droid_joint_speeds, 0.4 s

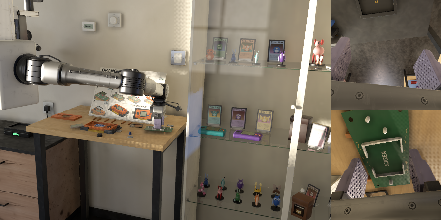R joints 81 61 -97 82 -92 75 -96, 549 -466 34, 0 0 -100, -89 -45 0, 63. L joints -19 111 23 113 110 -84 30, 413 443 262, 0 0 -100, 0 -100 0, 94. Torso joints 428. Base. Camera -774 -1432 527, 79 56 -25, 58 -81 3

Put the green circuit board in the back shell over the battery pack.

[-0.04, -0.01, 0.00, -0.02, -0.01, -0.04, -0.01, 0.33, 0.00, 0.00, 0.00, 0.00, 0.00, 0.00, 0.00, 0.00, 0.000, 0.000, 0.000, 0.000]
